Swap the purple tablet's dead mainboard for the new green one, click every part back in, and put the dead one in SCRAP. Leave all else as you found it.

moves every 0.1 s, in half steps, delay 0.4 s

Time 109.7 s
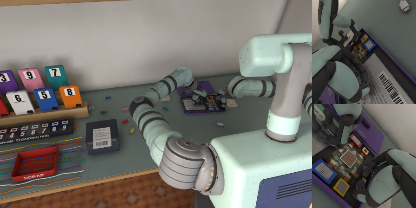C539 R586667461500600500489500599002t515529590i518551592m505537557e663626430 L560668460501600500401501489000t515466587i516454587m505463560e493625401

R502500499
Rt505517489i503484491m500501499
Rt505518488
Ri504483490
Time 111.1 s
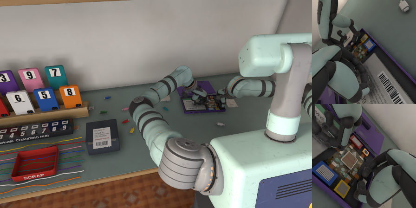C539 R585667460500600500489500599003t513529591i516551591m505537554e662626430 L560668460501600500401501489000t515466587i516454587m505463561e493625401

Rt506524481i504478485
R502498499
R502494499
R502492501t507525480i505477484m500500499
R502490501
R502488501
R502486501
R500486500
hold
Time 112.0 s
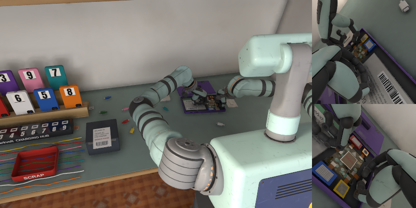C539 R585667460500600500489500599002t514529592i515551592m505537553e662626430 L560668460501600500401501489000t515466587i516454587m505463561e493625401

hold
hold
hold
Rt503526478
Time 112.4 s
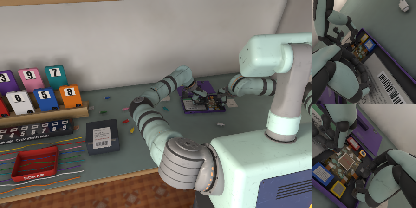C539 R585665460500600500489500599002t516529592i515550592m505537553e662625430 L560668460501600500401501489000t515466587i516454587m505463561e493625401

R499500502
hold
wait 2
R498494501t503523481i505481485
R500490500t502522483i504482487
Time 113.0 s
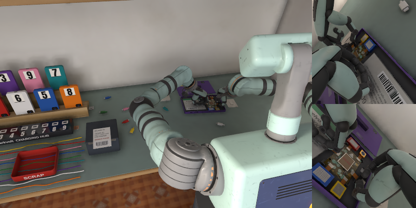C539 R585665461500600500489500599002t516529592i515550592m505537553e662625430 L560668460501600500401501489000t515466587i516454587m505463561e493625401

R505484495t502520484i504483488
R516482488t502520485i504484489
R537488473t502519486
R555498460i503485490
R556506458t501518487
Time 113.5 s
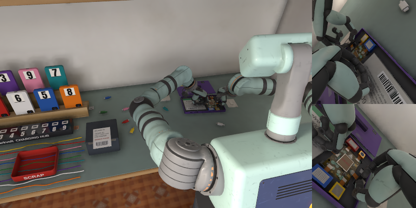C539 R585664460500600500489500599002t516529592i515550592m505537553e663624430 L560668460501600500401501489000t515466587i516454587m505463561e493625401

R547516466i503486491
R526524482
R508528494
R498520499499500498500t502517488
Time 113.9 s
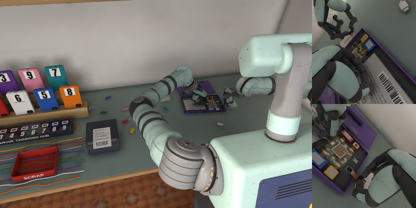C539 R595662454499600501489499599002t516529592i515550592m505537553e674621425 L560668460501600500401501489000t515466587i516454587m505463561e493625401

R498510501
hold
R498504499
Rt501517489
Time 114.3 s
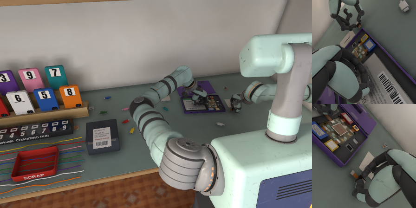C539 R600667450500600500489500599002t516529591i515551592m505537553e677623423 L560668460501600500401501489000t515466587i516454587m505463561e493625401

hold
R498504501e499494502
Re498468508
Re494440513
Re492432512
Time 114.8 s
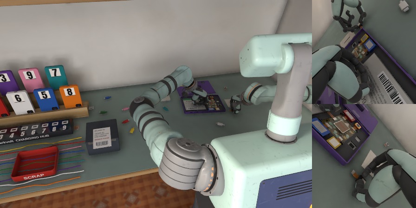C539 R600668450500600500489500599003t516529591i515551592m505537553e677623423 L560668460501600500401501489000t515466587i516454587m505463561e493625401

Re488432511
Re485432510
Re483436508
Re477436506
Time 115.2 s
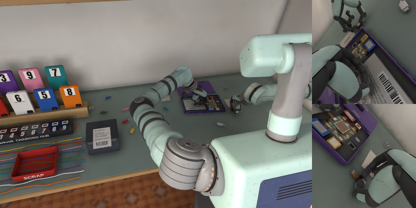C539 R600668450500600500489500599003t516529591i515551592m505537553e676612425 L560668460501600500401501489000t515466587i516454587m505463561e493625401

Re474440505
hold
hold
hold
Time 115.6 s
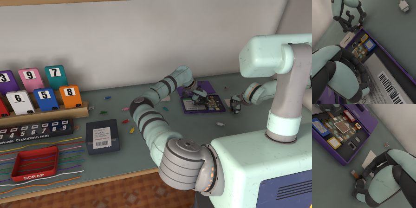C539 R599668451500600500489500599003t516529591i515551592m505537553e672598426 L560668460501600500401501489000t515466587i516454587m505463561e493625401

R500500500t500510495i502491496
R500498500t500501500i500499500
R500496500t500499500i500501500
R498492499t500498500i499502500
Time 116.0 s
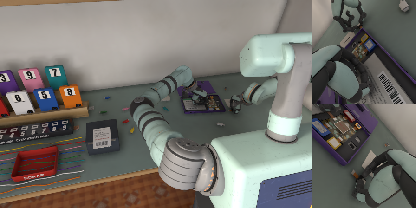C539 R599668451500600500489500599003t516529591i515551592m505537553e670594427 L560668460501600500401501489000t515466587i516454587m505463561e493625401

R498482501t500497500i499503500
R498474501500498500500t499494500i499506500m500499503
R492476500500490500500t498490500i499509500m500499506
R487484501500482500500m500499507e505490495
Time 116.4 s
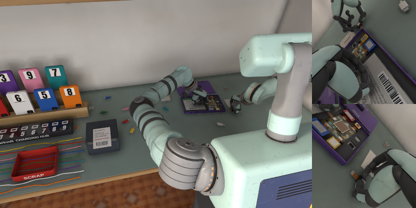C539 R600667450500600500489500599004t516528591i515551592m505537553e671593426 L560668460501600500401501489000t515466587i516454587m505463561e493625401

R483492501500474500500m500500505e503496497
R479496502500466500500m500500504
R477498502500464500500
R479498502500464500500
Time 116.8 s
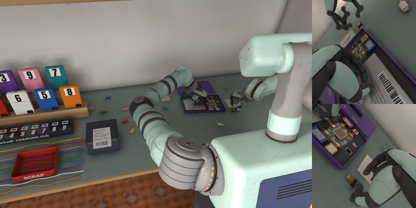C539 R598663450500600500482500598016t515519591i514560592m505536558e672590425 L560668460501600500401501489000t515466587i516454587m505463561e493625401

R479500502500464500500
R477500500499464502500
R477498500499464502500
R477498502500464500500
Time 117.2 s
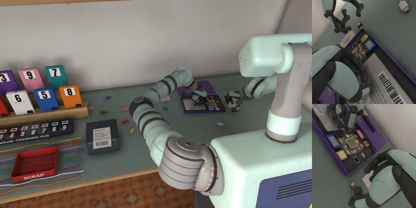C539 R594662451501600500457500590019t514517591i514561592m505536562e673591424 L560668460501600500401501489000t515466587i516454587m505463561e493625401

R477500502498464499500
R477500500498464499500
R479500500500464500500
R479500502500464500500e483494508
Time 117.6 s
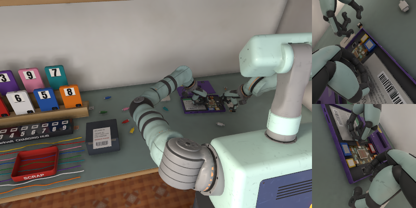C539 R589662451500600501434500575019t514517591i514561592m505536562e674592424 L560668460501600500401501489000t515466587i516454587m505463561e493625401

R477500502500464500500
R477498502500464500500
R479498500500464500500
R479498500500464500500
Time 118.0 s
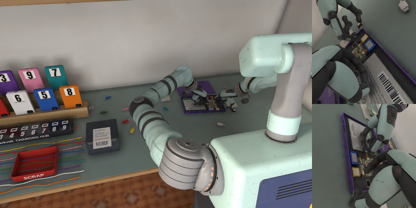C539 R584662451500600500416500554019t514517591i514561592m505536562e671591425 L560668460501600500401501489000t515466587i516454587m505463561e493625401

R479500502500464500500
R477500502500464500500
R477498502500464500500
R477500500500464500500
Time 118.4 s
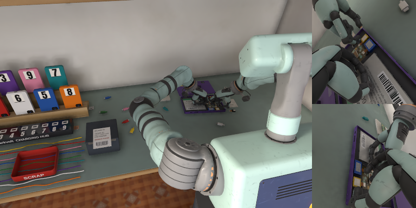C539 R580662451500600500405500530019t514517591i514561592m505536562e668591427 L560668460501600500401501489000t515466587i516454587m505463561e493625401

R479500500500468500500
R483502501500472500500
R490514499500484500500
R496524499500494500500
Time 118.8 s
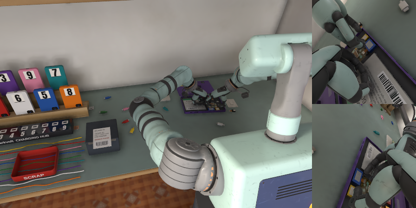C539 R575662451501600500400501503019t514517591i514561592m505536562e664597430 L560668460501600500401501489000t515466587i516454587m505463561e493625401

R498520501
R499512502
R500504500
hold
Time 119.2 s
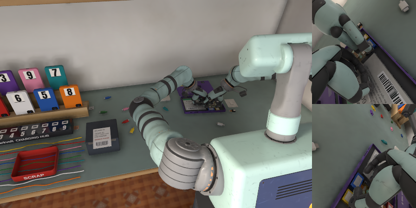C539 R573665451501600500401500490019t514517591i514561592m505536562e661601432 L560668460501600500401501489000t515466587i516454587m505463561e493625401

hold
Rt500505500i500495500
hold
Ri501495500
Ri500500499
R500502500t500502499i501495498
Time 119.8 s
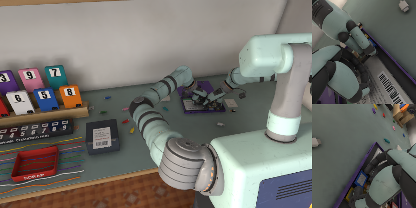C539 R573667451501600500401501490018t514518590i514561592m505536562e661602432 L560668460501600500401501489000t515466587i516454587m505463561e493625401

Rm500500499
hold
Rm500500498
Rt500503499i501495498
Rt500504499i501494498
hold
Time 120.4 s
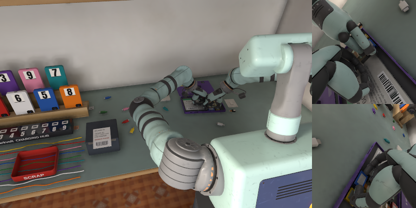C539 R572667451500600500401500490014t514520590i514559592m505536560e661602432 L560668460501600500401501489000t515466587i516454587m505463561e493625401

Rt500506499i501492498m500500499 L494524498
R500500500e498496499 L494526498
Rt501507498i502491497e496496501 L496528499
hold
Rt501509497i502489496m500501499
hold
Rt501511496i502488495
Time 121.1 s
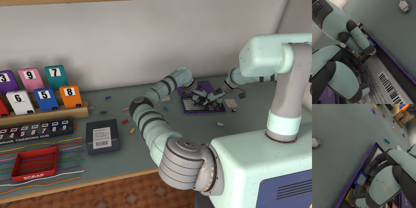C539 R572666451500600500401500490014t514520591i514558592m505536559e660601432 L560668460501600501401501489000t515466586i517454587m505463561e493625401

hold
hold
R502500501500500500500t501512495i502487494m500500499
hold
Rt501514495i502485494
hold
Rt501515494i502484493m500500499
hold
Rt502516493i503483491
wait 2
Rt502518492i504481490m500500499
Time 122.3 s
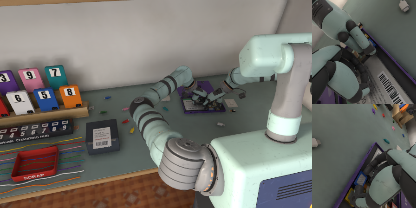C539 R573666451500600500401500490014t514521591i514558592m505537556e660602432 L560668460501600500401502489000t515466586i517454587m505463561e493625401

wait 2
Rt502519491i504480489m500500499
R501502498
Rt502520490i504479488
hold
Rt503521489i505478487
hold
Rt502522488i503477486m500500499
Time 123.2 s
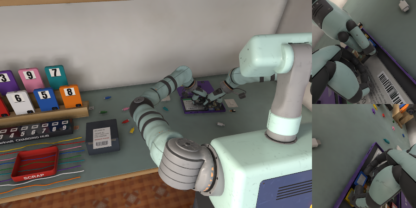C539 R573666451500600500401500490014t514521591i514558592m505537555e660601432 L560668460501600501401501489000t515466586i517454587m505463561e493625401

hold
Rt503524488
Rt503524487i505476485
hold
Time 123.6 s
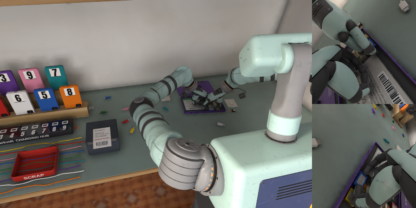C539 R572666451500600500401500490014t514521591i514558592m505537554e660601432 L560668460501600500401502489000t515466586i517454587m505463561e493625401

R500500500t503525486i505475484m500501499
R500496500
R500494500
R500492500
R500488500
R500488500t504526484i506475483
R499494502
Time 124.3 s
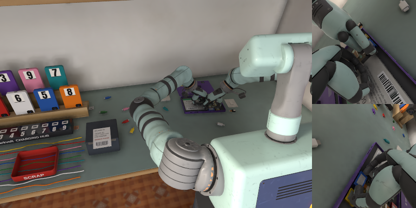C539 R573666451501600500401501490015t514521591i514558593m505538553e660601432 L560668460502600500401502489000t515466586i517454587m505463561e493625401

hold
hold
hold
R500494500t501523487i505478486
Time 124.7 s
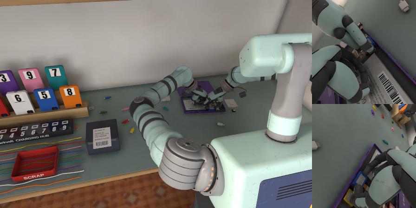C539 R573665451500600500401500490015t515521592i514558593m505538553e661600432 L560668460501600501401501489000t515466586i517454587m505463561e493625401

R500488500t500520489i504480489
R500488494t500518490i504482490
R499488483t500517491i503483491
R500492463t501515492i501484491
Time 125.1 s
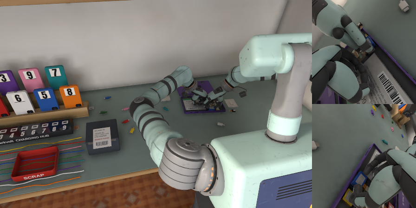C539 R573664451500600500401500490015t516521592i514558593m505538553e661600432 L560668460501600500401501489000t515466586i517454587m505463561e493625401

R502500449t502514493
R503508453500498500500i501484492
R502516463t502513494i501485493
R500524479i501485493
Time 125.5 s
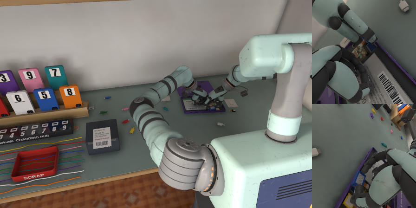C539 R573662447500600500401500490014t514521591i516558593m505538553e662598431 L560668460501600500401501489000t515466586i517454587m505463561e493625401

R500524494498500499500e493508504
R499518502
R499510502i502486493
hold
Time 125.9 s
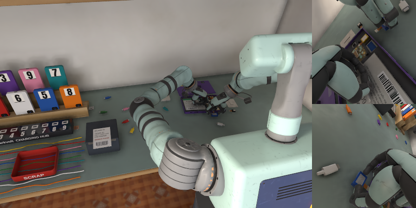C539 R574665438500600501401500489015t515521591i515558593m505538553e664598430 L560668460501600501401501489000t515466586i517454587m505463561e493625401

hold
hold
R499502502t500507497i500493497
R499500502t500501500i500500501
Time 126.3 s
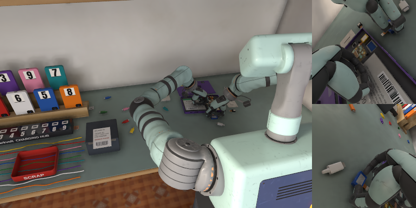C539 R574667438500600500401500489015t515521591i515558592m505538553e663598431 L560668460501600501401501489000t515466586i517454587m505463561e493625401

R499498502t500499500i500501500
R499494502t500498500i500502500
R498486501
R499480502t499500500m500499504
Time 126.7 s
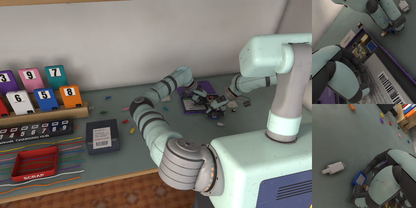C539 R574667438500600500401500489015t515520591i514558592m505538553e663598431 L560668460501600501401501489000t515466586i517454587m505463561e493625401

R508478517499500502500m500498506
R517482534499500504500i499499499m500499506
R525490551498502508500i500499499m500500505
R528498556500502508500m500500504
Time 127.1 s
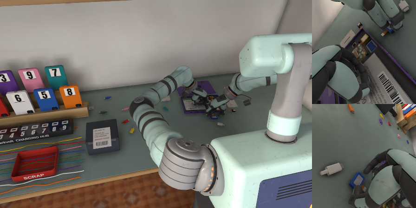C539 R574665439500600500401500489017t515519591i514560592m505538554e664597430 L560668460501600501401501489000t515466586i517454587m505463561e493625401

R523506544500502506500
R513512527
R504510514
hold
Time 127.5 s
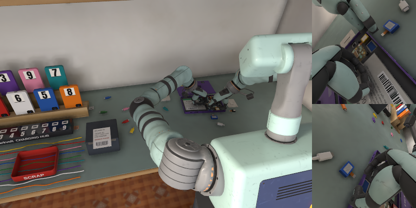C539 R578662448495600499401495490016t514520591i514559591m505537561e669600429 L560668460501600501401501489000t515466586i517454587m505463561e493625401

hold
hold
R498508501t500505499i500496500
R498518501t500503499i500497499
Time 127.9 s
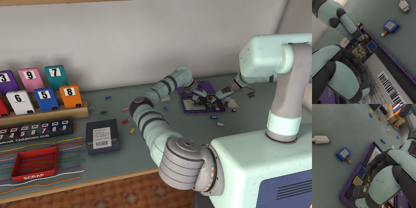C539 R580664452494600499401494490015t514520591i514559591m505536562e670603428 L560668460501600501401501489000t515466586i517454587m505463561e493625401

R498518501t500501500i500499500
R498510499i500499500
R500506500t501504498i501494498m500500498
Rt501510496i502490496m500500497
Rt502512495i502489495
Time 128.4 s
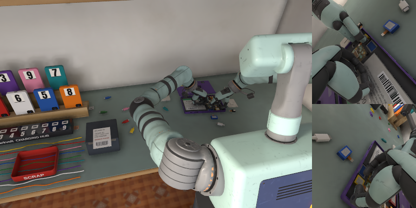C539 R580667452494600499401494490011t514523590i514556591m505536562e669604429 L560668460501600501401501489000t515466586i517454587m505463561e493625401

Rt501510497i501492497m500500497
Rt500494503i499507504m500500502
Rt499490505m500500502
Rt499496504i499500504m500500504
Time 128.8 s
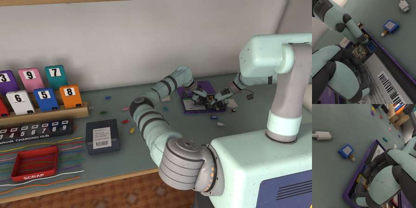C539 R580667452495600500401495490003t514527588i516549588m505536560e669604429 L560668460501600501401501489000t515466586i517454587m505463561e493625401

Ri500498502
Ri500497501
Rt500503501i500496501
Rt500503501
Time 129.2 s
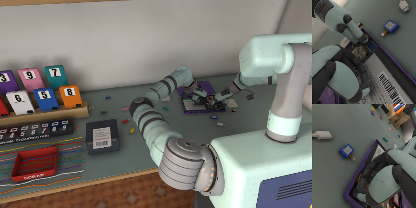C539 R580667452494600500401494490003t515528589i515551590m505536561e669604429 L560668460501600501401501489000t515466586i517454587m505463561e493625401

Rt500503501i500496501
Rt500504500i500496500
hold
Rt500504500i500497500
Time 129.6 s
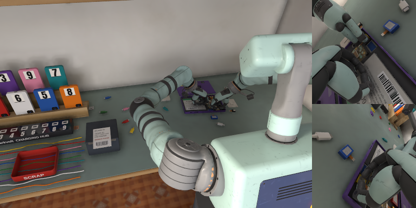C539 R580667452494600500401494490000t514529590i515547591m506536563e669604429 L560668460501600501401501489000t515466586i517454587m505463561e493625401

Rt500503501
Rt500503501
Rt500503500
Rt501503498i501496498m500500499
